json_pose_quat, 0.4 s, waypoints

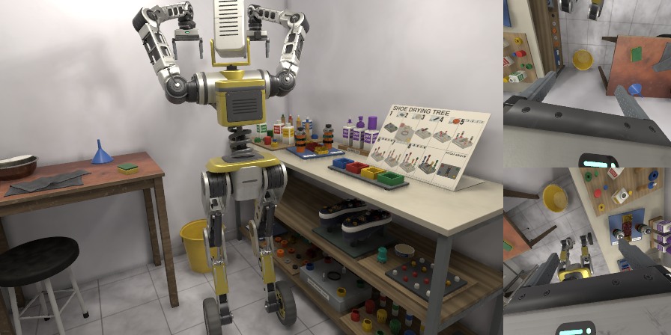R 407 -224 1295, 0 0 -100, 0 -100 0, 110. L 384 124 1300, 0 0 -100, 0 100 0, 110. Base. Camera -1259 319 1231, 92 -27 -30, -30 -95 -4
{"right": {"position": [0.407, -0.224, 1.295], "rotation": [0.000, 1.000, 0.000, 0.001], "gripper": 0.110}, "left": {"position": [0.384, 0.124, 1.300], "rotation": [0.000, 0.000, 1.000, -0.001], "gripper": 0.110}, "base": [0.000, 0.000, 0.000]}

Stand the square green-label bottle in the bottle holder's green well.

{"right": {"position": [0.408, -0.225, 1.295]}, "left": {"position": [0.384, 0.123, 1.299]}, "base": [0.001, 0.000, -0.133]}
